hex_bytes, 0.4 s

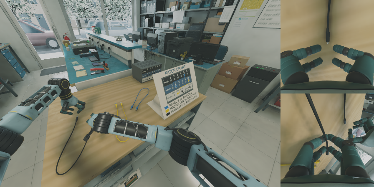R -261 468 347, -54 66 52, -70 -70 15, 0, tips 18 -3 132, 19 7 132, -19 9 131, -19 -9 131. L -423 485 433, 1 100 0, -96 1 -29, 23, tips 19 19 109, 19 -20 109, -19 -19 109, -19 20 109. Base. Camera 1358, 0 60 80, 100 0 0

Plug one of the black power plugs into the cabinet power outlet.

800800800800800800FF280080080080080080080080080080080080080980688D7E67FC7E2CB8800800800800800800800800800800800800800800800
